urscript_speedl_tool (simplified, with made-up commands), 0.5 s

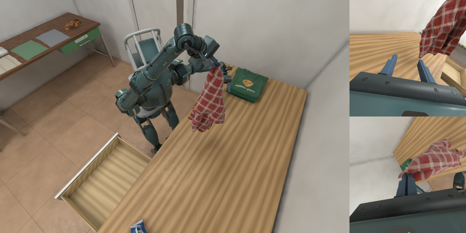R 157 422 553, 65 72 25, -60 69 -41, 3. L 333 842 811, 0 24 -97, -99 -16 -4, 55. Base. Camera 1902, -3 82 57, 100 4 0

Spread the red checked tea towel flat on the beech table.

right: speedl(in_tool([0.027, 0.017, 0.008, -0.01, 0.23, 0.19]), a=5)
right: rq_move(244)
left: speedl(in_tool([-0.003, 0.024, 0.040, -0.04, -0.02, 0.03]), a=5)
left: rq_move(129)
set_base([0.000, 0.000, 0.000])
